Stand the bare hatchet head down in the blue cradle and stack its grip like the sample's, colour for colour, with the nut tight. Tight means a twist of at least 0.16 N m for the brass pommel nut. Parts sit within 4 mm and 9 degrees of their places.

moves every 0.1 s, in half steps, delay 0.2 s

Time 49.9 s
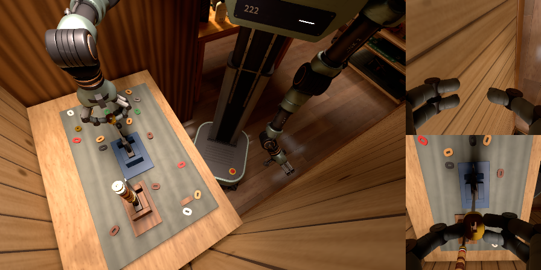C560 R439628333501600493586503550020t500481629i512519630m488519630e430577416 L627731333564569465487554583033t500526630i512476631m488476631e604616376

R501554502
R500570504t500512499i500484493
R501566502t500510498i500491498m500491498
R501576504t500508504i500488496m500489496
R501548502t500507501m500494499
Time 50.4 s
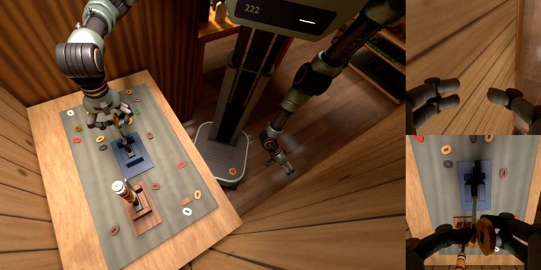C560 R439637333501600492586503551004t500492617i512513627m488512627e435585416 L627731334564569465487554583033t500526630i512476631m488476631e604616376

R501520502t500508497i500491498m500497501
Rt500506497i500493499m500502504
Rt500503499i500495501m500505506
R501498502t500501500i500496500m500506505
hold
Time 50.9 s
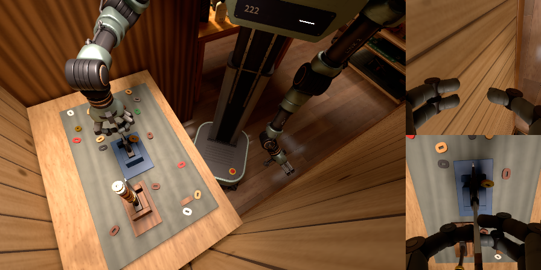C560 R439645333501600493586503550000t500494624i512512629m488506627e442592417 L627731334564569465487554583033t500526630i512476631m488476631e604616377

Rt500503499i500494499m500499500
Ri500495499m500496497
hold
Rt500503499i500496499m500499500
Rt500501500i500498500
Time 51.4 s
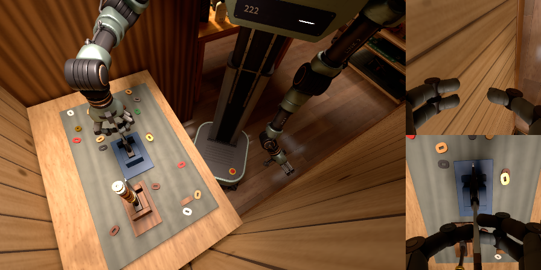C560 R439645333501600493586502550000t500493625i512512631m488509629e441592417 L627731333564569465487554583033t500526630i512476631m488476631e604616376

Rt500500499i500499500m500501501
Rt500498500i500501500m500502500
Rt500497500i500503500m500504500
Rt500496501i500505500m500505500
Rt500491502i500508499m500509500
Rt500479503i500515500m500516501
Rt500477504i500514500m500516501
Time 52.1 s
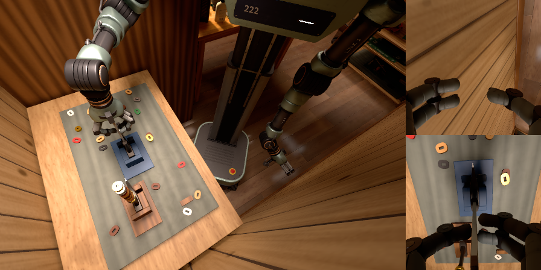C560 R439645333501600493586502550007t500489625i512515631m488513630e442592417 L627731333564569465487554583033t500526630i512476631m488476631e604616376

Rt500485503
Rt500495502m500506500
hold
R503496501
R503494501t500501500
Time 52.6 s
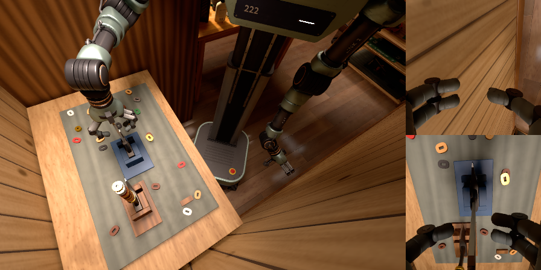C560 R439645333501600493586503550045t500468630i512530631m488530631e442592417 L627731333564569465487554583033t500526630i512476631m488476631e604616377

R503492501
R499486509500506504500
R493476522498514511500
R491490540494524519500
R494524558488532526500
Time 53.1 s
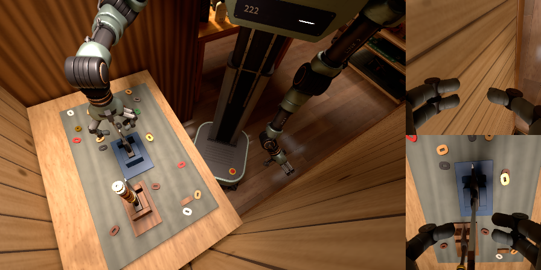C560 R439643334499600492588504548044t500469630i512530631m488530631e440590417 L627731333564569465487554583033t500526630i512476631m488476631e604616376

R503552567485540523500
R515564569485546512500
R524566553489556498500
R531560527498564482500
R539558507501568474500
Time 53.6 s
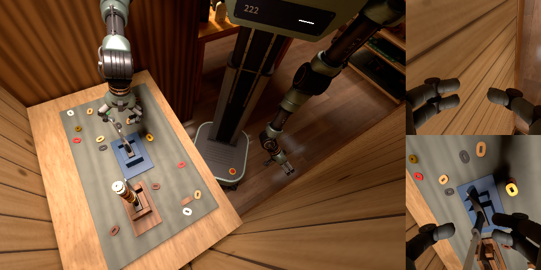C560 R438653349480597487596522514044t500469630i512530631m488530631e439581433 L627731334564569465487554583033t500526630i512476631m488476631e604616377

R550564503502568478500
R551566507505564483500
R550564509505564485500
R541560508504558488500
R534560505502552489500
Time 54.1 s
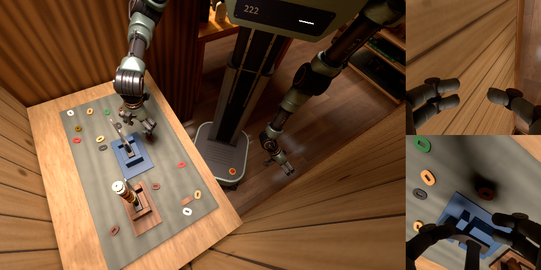C560 R449670352493600496590505457044t500469630i512530631m488530631e458599433 L627731333564569465487554583033t500526630i512476631m488476631e604616377

R522554501501536491500
R513546500500520494500
R506532500
R503514503500502500500
hold
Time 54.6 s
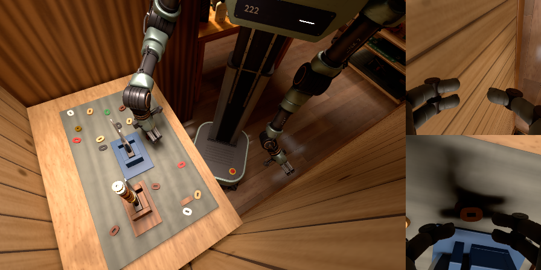C560 R456684353500600500570500429044t500469630i512530631m488530631e471607429 L627731333564569465487554583033t500526630i512476631m488476631e604616377

R503498501
hold
hold
R499512503502502499500
R499526503
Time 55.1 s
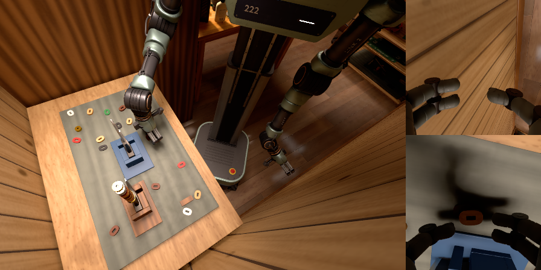C560 R456685353500600500570500429044t500469630i512530631m488530631e472607428 L627731334564569465487554583033t500526630i512476631m488476631e604616376

R498530501500502500500
R500526500500502500500
R501520502
R503514501
R500506500
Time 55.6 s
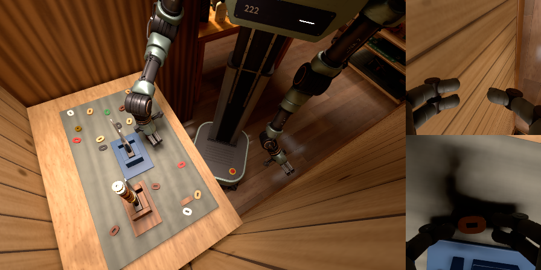C560 R456692353501600501569500428044t500469630i512530631m488530631e474609426 L627731333564569465487554583033t500526630i512476631m488476631e604616376

hold
hold
Rt500499500
hold
hold
R500500500
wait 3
Rt500509500i500491500m500492500
Rt500504500i500498500m500499500
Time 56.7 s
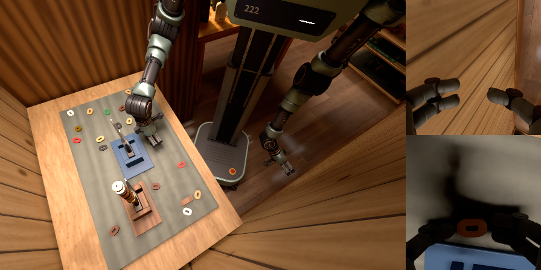C560 R456693353500600501569500428045t500469629i512530631m488530631e474609425 L627731334564569465487554583033t500526630i512476631m488476631e604616376

Rt500508498i500494498m500494498
Rt500513494i500490495m500489495
Rt500518491i500485493m500485493
Rt500514494i500487495m500487495
R501496502t500514494i500486494m500486494
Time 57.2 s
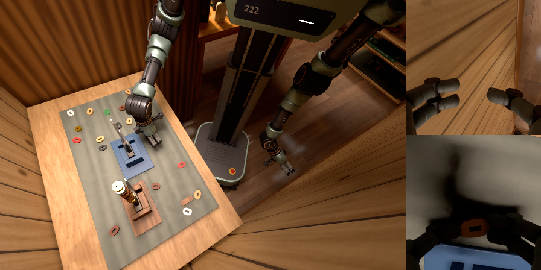C560 R456693353500600501569500428029t500477627i512524629m488524629e474609425 L627731333564569465487554583033t500526630i512476631m488476631e604616376

R501492502t500513495i500485493m500484493
R500480500t500513496i500484493
R497462499498500501500
R492440496496502500500
R487416494493502498500
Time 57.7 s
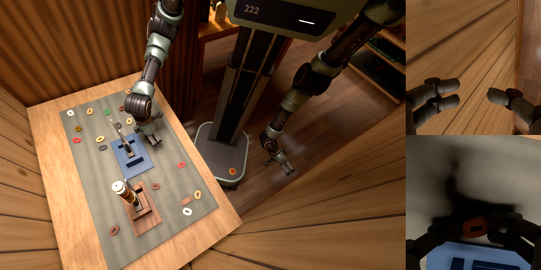C560 R455691353500600500569500428028t500479626i512524631m488525630e474609426 L627731333564569465487554583033t500526630i512476631m488476631e604616376

R484396487490502497500
R487388481490502497500
R487380477492504501500
R489376476495506508500
R491376476498510511500
